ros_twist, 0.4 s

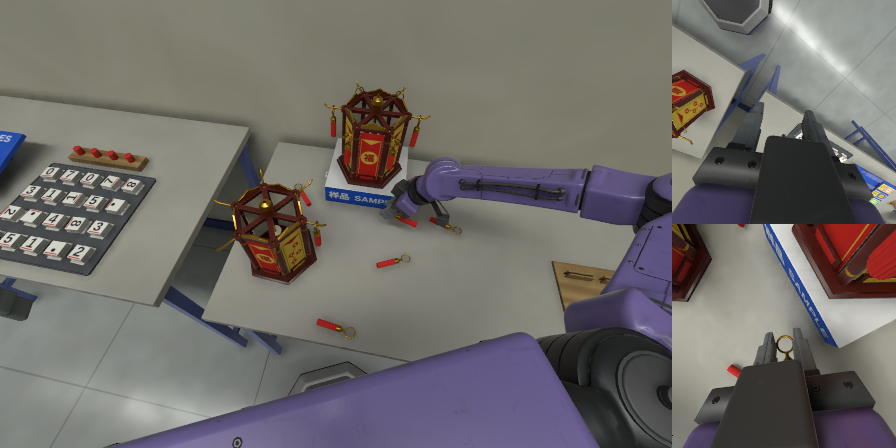R 521 -264 85, 34 34 -88, 71 -70 0, 26. L 330 420 323, 0 0 -100, 0 100 0, 56. Base. Head -14 57. Camera 118 -17 714, 52 -13 -84, -24 -97 0

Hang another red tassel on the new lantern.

right_twist: {linear: {x: -0.050, y: 0.022, z: 0.150}, angular: {x: 0.00, y: 0.00, z: 0.32}}
right_gripper: {position: 0.000}
left_twist: {linear: {x: 0.000, y: 0.000, z: 0.000}, angular: {x: 0.00, y: 0.00, z: 0.00}}
left_gripper: {position: 0.056}
cmd_vel: {linear: {x: 0.000, y: 0.000}, angular: {z: 0.000}}
head: {pan: 0.00, tilt: 0.00}
